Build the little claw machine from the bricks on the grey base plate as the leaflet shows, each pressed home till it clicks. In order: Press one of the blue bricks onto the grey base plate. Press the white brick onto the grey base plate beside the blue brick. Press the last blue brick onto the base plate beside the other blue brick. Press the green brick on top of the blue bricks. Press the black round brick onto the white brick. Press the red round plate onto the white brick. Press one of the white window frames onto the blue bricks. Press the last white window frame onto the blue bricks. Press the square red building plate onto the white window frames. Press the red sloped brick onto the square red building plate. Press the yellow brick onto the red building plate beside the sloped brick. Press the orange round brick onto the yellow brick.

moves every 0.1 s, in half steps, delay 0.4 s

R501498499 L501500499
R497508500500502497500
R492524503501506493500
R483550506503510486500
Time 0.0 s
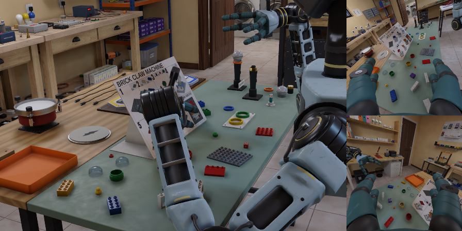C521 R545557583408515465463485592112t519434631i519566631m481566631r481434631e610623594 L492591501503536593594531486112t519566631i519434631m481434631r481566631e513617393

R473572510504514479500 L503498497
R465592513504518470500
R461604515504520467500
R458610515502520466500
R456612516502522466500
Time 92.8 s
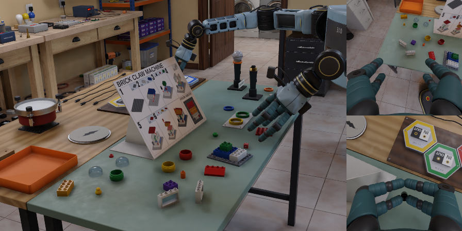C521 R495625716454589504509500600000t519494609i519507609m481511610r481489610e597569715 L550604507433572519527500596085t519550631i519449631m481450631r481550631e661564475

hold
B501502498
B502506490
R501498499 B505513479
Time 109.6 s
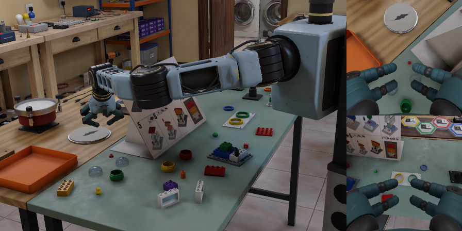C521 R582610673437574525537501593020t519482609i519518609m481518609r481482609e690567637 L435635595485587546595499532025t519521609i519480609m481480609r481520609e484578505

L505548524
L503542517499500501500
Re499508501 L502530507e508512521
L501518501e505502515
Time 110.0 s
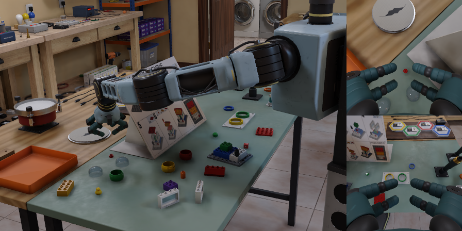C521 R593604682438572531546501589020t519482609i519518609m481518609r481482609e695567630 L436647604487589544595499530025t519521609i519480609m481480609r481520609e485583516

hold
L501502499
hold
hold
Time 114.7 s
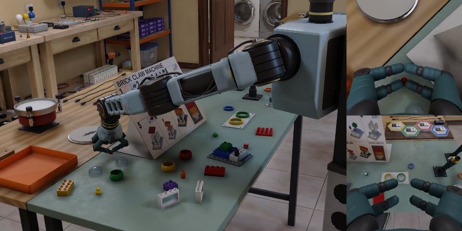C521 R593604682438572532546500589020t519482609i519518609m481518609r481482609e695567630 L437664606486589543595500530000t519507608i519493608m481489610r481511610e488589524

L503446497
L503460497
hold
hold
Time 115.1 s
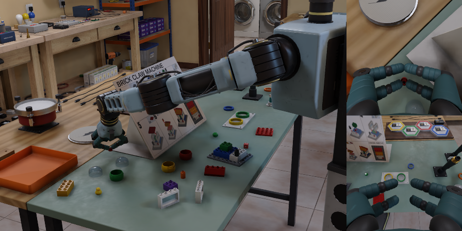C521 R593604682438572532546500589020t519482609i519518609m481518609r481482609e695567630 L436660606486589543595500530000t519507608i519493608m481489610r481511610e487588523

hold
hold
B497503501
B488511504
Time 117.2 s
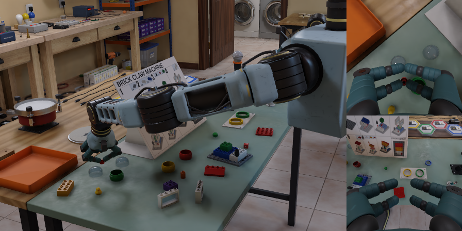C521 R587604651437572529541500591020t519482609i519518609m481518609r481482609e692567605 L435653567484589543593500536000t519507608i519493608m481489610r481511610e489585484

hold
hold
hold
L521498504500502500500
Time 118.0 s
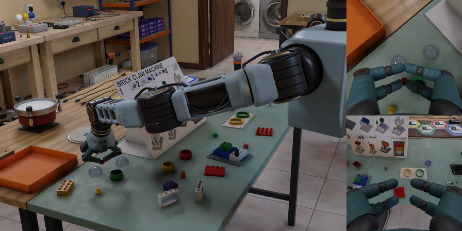C521 R587604652437572529541500591020t519482609i519518609m481518609r481482609e692567605 L435654567484589542594500535000t519507608i519493608m481489610r481511610e489585484

L628494531501516499500
L632492533501516499500
L634492531500516497500
L635492533499516499500
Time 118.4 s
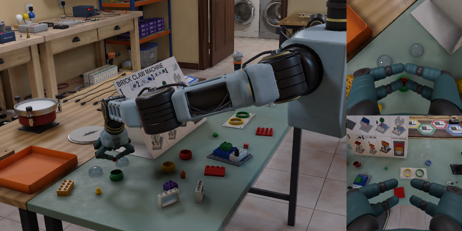C521 R587604652437572529541500591020t519482609i519518609m481518609r481482609e692567605 L448653570485589543595501531000t519507608i519493608m481489610r481511610e489584480

L635492533499516499500
L634492534501516499500
L632494533501514499500
L631494531501514499500
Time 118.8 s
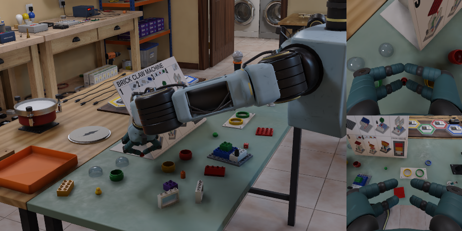C521 R587604652437572528541500591020t519482609i519518609m481518609r481482609e692567605 L470652576489589544597501522000t519507608i519493608m481489610r481511610e489583478

L634494531500516497500
L632492533499516499500e508508555
L632492533500516500500e511508563
L632492533500516500500
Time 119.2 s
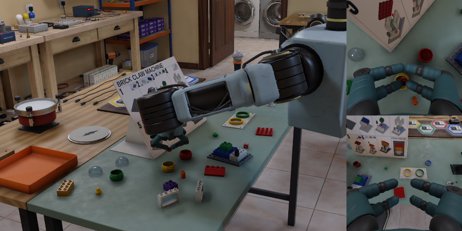C521 R587604652437572528541500591020t519482609i519518609m481518609r481482609e692567605 L493651582493589545599501514000t519507608i519493608m481489610r481511610e489585481

L632494533501518499500
L628494531501522499500
L625496529501524499500
L609498525500520500500
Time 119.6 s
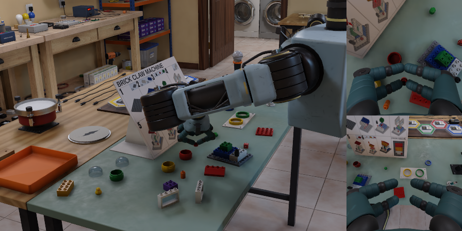C521 R587604652437572529541500591020t519482609i519518609m481518609r481482609e692567605 L515650587497589545600501505000t519507608i519493608m481489610r481511610e491587490

L594502521
L577504518501506499500
L567508514501504499500
L555514512
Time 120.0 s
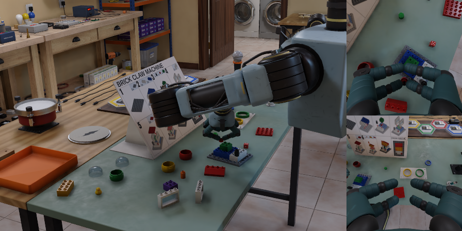C521 R587604652437572529541500591020t519482609i519518609m481518609r481482609e692567605 L537649593503589545600500493000t519507608i519493608m481489610r481511610e495589502

L544520509
L528518505500502500500
L513512501
L504506498
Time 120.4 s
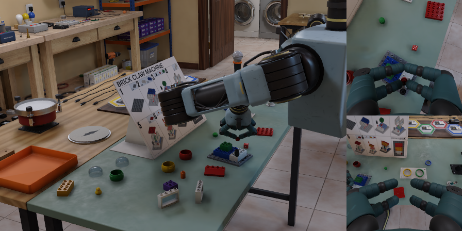C521 R587604652437572529541500591020t519482609i519518609m481518609r481482609e692567605 L550650596505589545599500489000t519507608i519493608m481489610r481511610e500592511

L500504497
hold
hold
L500500497
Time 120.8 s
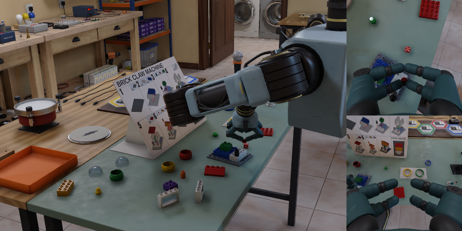C521 R587604652437572528541500591020t519482609i519518609m481518609r481482609e692567605 L555653597505589545599500488000t519507608i519493608m481489610r481511610e503594514

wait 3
L500508497
L500518497
L500524497
L498524496
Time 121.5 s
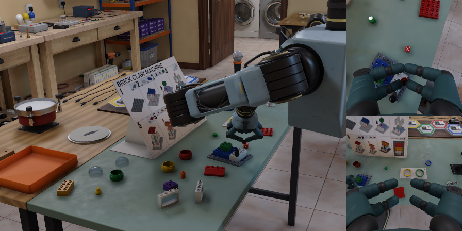C521 R587604652437572528541500591020t519482609i519518609m481518609r481482609e692567605 L555654597505589545599500488000t519507608i519493608m481489610r481511610e503594514

L498518496
L498512496
L500506497
L499504499
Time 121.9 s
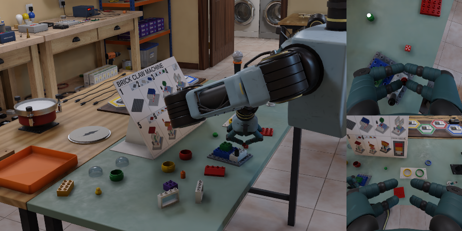C521 R587604652437572528541500591020t519482609i519518609m481518609r481482609e692567605 L555657597506589545599500488000t519507608i519493608m481489610r481511610e503595514

hold
hold
hold
hold
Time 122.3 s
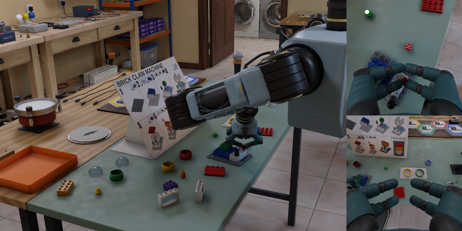C521 R587604652437572528541500591020t519482609i519518609m481518609r481482609e692567605 L554659597505589545599500488000t519507608i519493608m481489610r481511610e504596514

L500504497
L500510497
L500516497
L500516497
L501516499
L500516497
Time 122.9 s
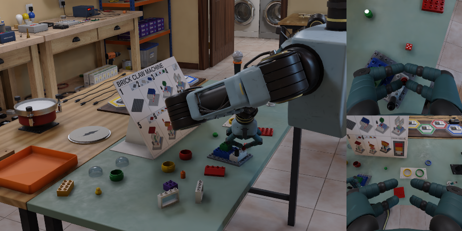C521 R587604652437572528541500591020t519482609i519518609m481518609r481482609e692567605 L554659597505589545599500488000t519507608i519493608m481489610r481511610e504596514

hold
Lm500504499
hold
hold
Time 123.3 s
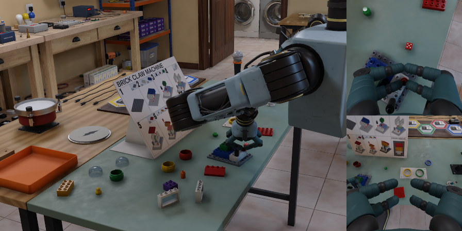C521 R587604652437572529541500591020t519482609i519518609m481518609r481482609e692567605 L554661597505589545599500488000t519507608i519493608m481489609r481511609e504597514

hold
hold
L500514497
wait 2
L500498497
hold
Lt500502500i500498500m500501500r500499500
Lt500507501i500493501m500497500r500504500
L500500497t500510501i500490501m500493500r500507500
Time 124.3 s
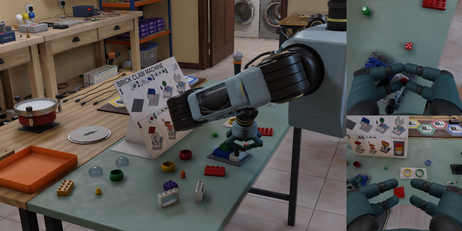C521 R587604652437572529541500591020t519482609i519518609m481518609r481482609e692567605 L555661597505589544599500488000t519507608i519493608m481489608r481511608e505597514

Lt500509501i500491501r500508501
Lt500505500r500505500
Lr500502500
Lm500498501
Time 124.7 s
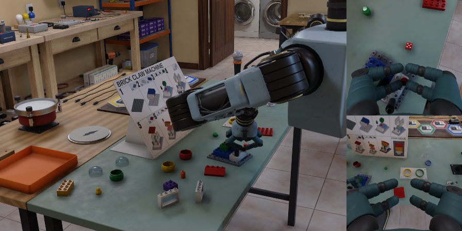C521 R587604652437572528541500591020t519482609i519518609m481518609r481482609e692567605 L554661597505589545599500488005t519511609i519489609m481488608r481512609e504597514

Lm500498501
hold
Lm500498501
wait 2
L500486497
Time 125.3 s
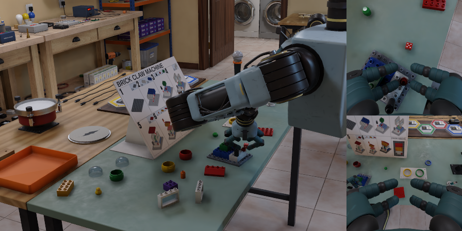C521 R587604652437572528541500591020t519482609i519518609m481518609r481482609e692567605 L554661597505589545599500488019t519518609i519482609m481482609r481518609e504597514

L500472497
L500452497
L500442497m500501500
L500442497
L500452497
L503470497
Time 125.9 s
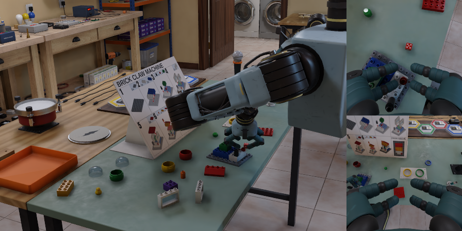C521 R587604652437572528541500591020t519482609i519518609m481518609r481482609e692567605 L554659597505589545599500488020t519518609i519482609m481481609r481518609e504596514

hold
L501496499
hold
hold
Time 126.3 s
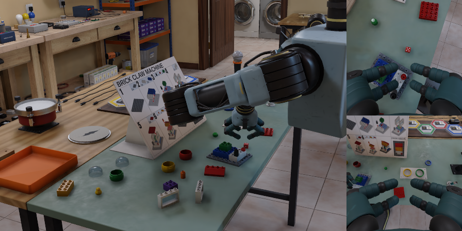C521 R587604652437572528541500591020t519482609i519518609m481518609r481482609e692567605 L554650597505589545599500488020t519518609i519482609m481482609r481518609e502593514

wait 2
Lt500506507i500495507m500495507r500505507
Lt500519518i500480518m500480518r500520518
Lt500535521i500463521m500463521r500537522
Lt500539514i500462515m500462515r500538516
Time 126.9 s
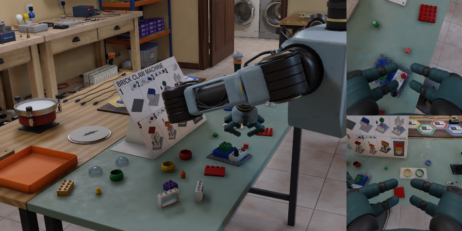C521 R587604652437572528541500591020t519482609i519518609m481518609r481482609e692567605 L554649597505589545599500488020t519518609i519482609m481482609r481518609e502592514

Lt500526505i500469506m500469506r500531506
Lt500514499i500483500m500483500r500517500
hold
hold
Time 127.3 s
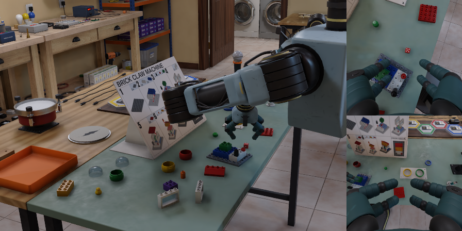C521 R587604652437572528541500591020t519482609i519518609m481518609r481482609e692567605 L554649597505589545599500488071t519545630i519458629m481457629r481543629e502592514

L481498488500496500500t500495500i500505500m500506500r500495500
L460496478500492500500t500487500i500512500m500512500r500488500
L430492466500484500500t500487500m500512500
L409490454500480500500t500488500i500511500m500511500r500490500
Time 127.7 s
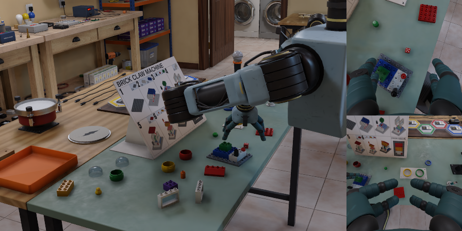C521 R587604652437572528541500591020t519482609i519518609m481518609r481482609e692567605 L554649597505589545599500488112t519565631i519435631m481435631r481566631e502592514

L393490444500476500500t500495500i500504499m500504499r500491499
L384490436500472500500t500497500i500504499m500504499r500497499
L384488430500472500500i500504500m500504500r500497500
L385488426499470501500t500496501i500504501m500505501r500497501
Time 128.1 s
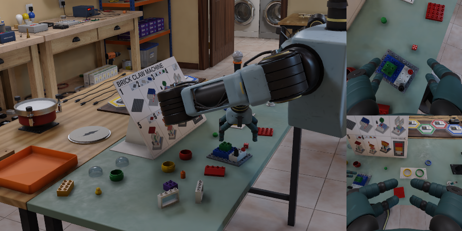C521 R587604652437572528541500591020t519482609i519518609m481518609r481482609e692567605 L547648594503589545600500493091t519552631i519445632m481446631r481555632e499591510

L388488420497470500500t500492500i500510501m500510501r500491501
L392488413497470500500t500500499i500501500m500501500r500499500
L399488406497470500500t500503499
L405488400499470501500t500504500r500503499
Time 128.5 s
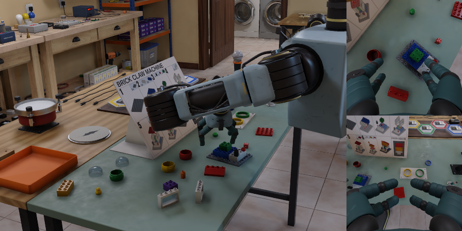C521 R587604652437572528541500591020t519482609i519518609m481518609r481482609e692567605 L528646584496589546600500509081t519548631i519451631m481451631r481549631e492588495

L416488391499470501500
L425488384500470500500
L438490377500470500500m500499500
L449492374497468500500
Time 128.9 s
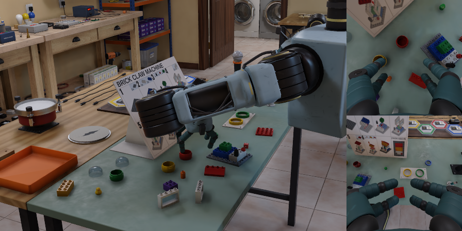C521 R587604652437572528541500591020t519482609i519518609m481518609r481482609e692567605 L509644569489589543597500526077t519547631i519454631m481454631r481547632e489584477

L458494376497464500500
L465498383497464500500
L472502399499472499500
L476508416499482499500
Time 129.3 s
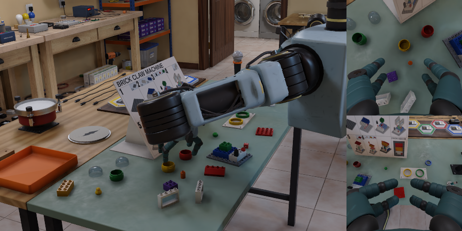C521 R587604652437572528541500591020t519482609i519518609m481518609r481482609e692567605 L496642550481589541591499542078t519547631i519453631m481453631r481548631e492579456

L482516435499490499500
L485522452499492501500
L492520470
L497514486
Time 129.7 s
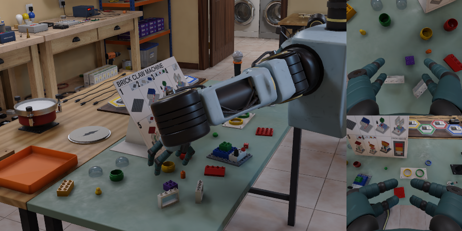C521 R587604652437572528541500591020t519482609i519518609m481518609r481482609e692567605 L490642531474590536581499558078t519547631i519453631m481453631r481548631e500573439

hold
L501504499
hold
hold
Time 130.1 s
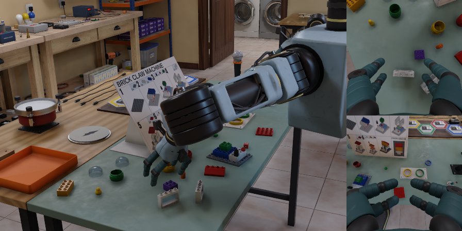C521 R587604652437572528541500591020t519482609i519518609m481518609r481482609e692567605 L488645524473590535579500562078t519547631i519453631m481453631r481548631e505570433

hold
hold
hold
L501512499500502500500
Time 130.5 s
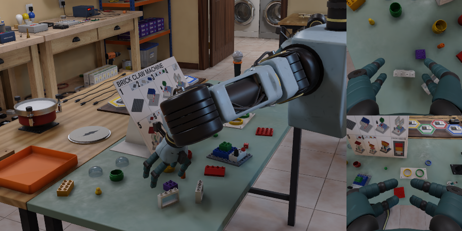C521 R587604652437572529541500591020t519482609i519518609m481518609r481482609e692567605 L488646523472590535579500562078t519547631i519453631m481453631r481548631e505570433

L503526497499504499500
L503542497499506499500
L504548498500506500500
L501546499
L504538498
L501524499
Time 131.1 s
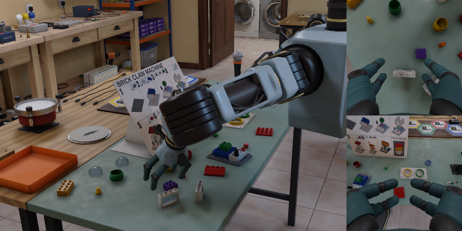C521 R587604652437572529541500591020t519482609i519518609m481518609r481482609e692567605 L488649523473590535579500561078t519547631i519453631m481453631r481548631e505571433

hold
L501504499
Lt500494500i500506500m500506500r500494500
Lt500488500i500512500m500512500r500488500
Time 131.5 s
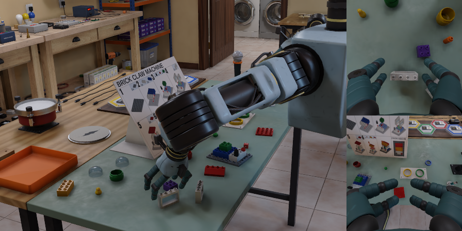C521 R587604652437572529541500591020t519482609i519518609m481518609r481482609e692567605 L488656523474590535581500559078t519547631i519453631m481453631r481548631e503573435

Lt500488500r500488500
Lt500497500i500504500m500504500r500495500
Lt500494499i500511499m500511499r500488499
Lt500489498i500519497m500520497r500480497
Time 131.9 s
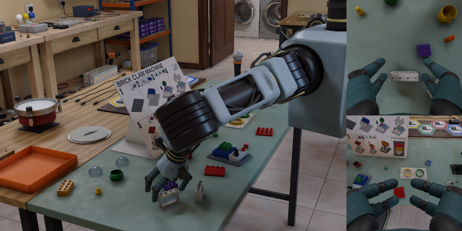C521 R587604652437572529541500591020t519482609i519518609m481518609r481482609e692567605 L488657523474590535581500559073t519544631i519455631m481455631r481545631e503574436

Lt500486497i500522495m500525495r500475495
Lt500503501i500495501m500503500r500497500
Li500488502m500504500r500497500
Lr500496500
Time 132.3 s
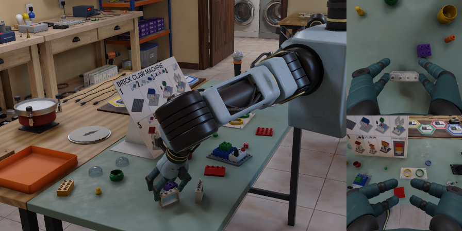C521 R587604652437572529541500591020t519482609i519518609m481518609r481482609e692567605 L488657523474590535581500559051t519534631i519467631m481462631r481538631e503574436

Lm500506500r500495500
Lr500494500
Lm500507500r500493500
Lm500508499
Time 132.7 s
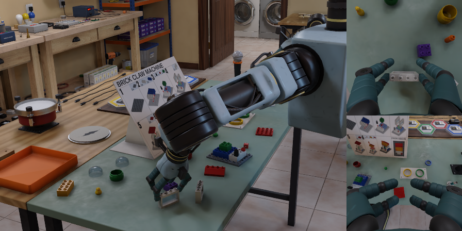C521 R587604652437572529541500591020t519482609i519518609m481518609r481482609e692567605 L488657523474590535581500559047t519533631i519470631m481462631r481538631e503574436

Lr500492499
Lm500509499r500491499
Lm500509499
L501488499m500510499r500490499
L501468499r500489499
L512450514500504500500t500498500i500503500m500505500r500495500
L531444543500510500500t500493499i500511499m500511499r500489499
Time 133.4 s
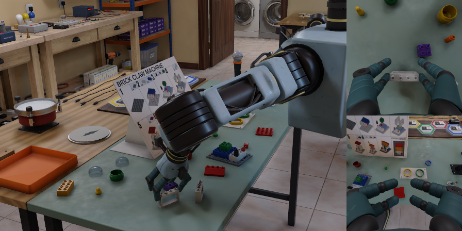C521 R587604652437572529541500591020t519482609i519518609m481518609r481482609e692567605 L488657523474590535581500559052t519535631i519466631m481462631r481538631e503574436

L548452568500518500500t500487498i500519496m500520497r500480497
L555464578500526500500t500485496i500522493m500526494r500474494e462518555
L554476577500536500500t500490497i500516495e463516556
L550482570501542499500t500507502i500488503m500508500r500492500
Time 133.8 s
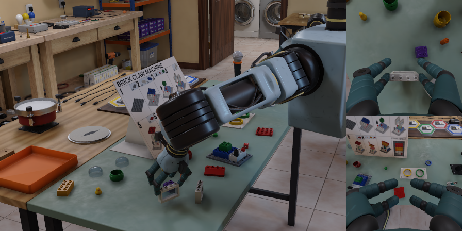C521 R587604651437572529541500591020t519482609i519518609m481518609r481482609e692567605 L489652525474590535581500558050t519534631i519467631m481462631r481538631e503572435

L549486567501546499500t500511503m500509500r500490500
L554486574501548499500m500511499r500489499
L560486585500548500500m500513499r500487499
L567486598500548500500m500515498r500486498
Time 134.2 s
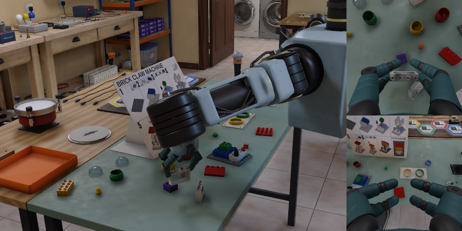C521 R587604652437572529541500591020t519482609i519518609m481518609r481482609e692567605 L498646538480590539590501545015t519519628i519488626m481463631r481537631e498575442

L574486605500548500500m500516498r500484498
L579486609501548499500m500517498r500483498
L580484610503548500500m500519497r500481497e486514628
L579484609503546500500m500520497r500480497e494508627
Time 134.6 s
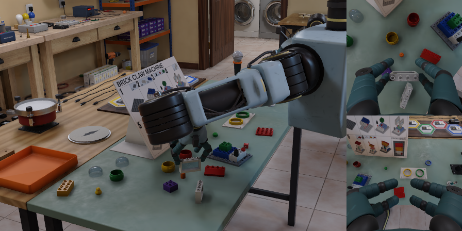C521 R587604651437572529541500591020t519482609i519518609m481518609r481482609e692567605 L507644551492590542598500518043t519530631i519471631m481462632r481537632e493578453

L573486603503548500500m500521497r500479497
L566488593501548499500m500523496r500478496
L557490582501548499500m500524496r500476496
L548492568501546499500m500525495r500475495
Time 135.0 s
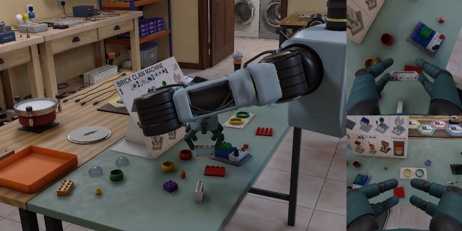C521 R587604652437572529541500591020t519482609i519518609m481518609r481482609e692567605 L520642569504590543600500490043t519530631i519470631m481463632r481537632e489582473

L544494561503544500500m500526495r500474495
L542496560503538500500m500527494r500473494
L544498561503528500500m500529494r500471494
L542502560500518500500m500530493r500470493
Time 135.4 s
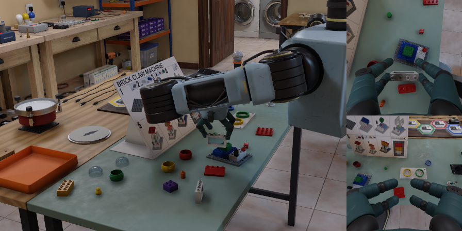C521 R587604652437572529541500591020t519482609i519518609m481518609r481482609e692567605 L532640585516590540593499463043t519530631i519470631m481463632r481537632e490583492

L538508553500512500500m500531493r500469493
L531516543500510500500m500532492r500468492
L522518529m500533491r500467491
L512514514503504500500m500534491r500466491
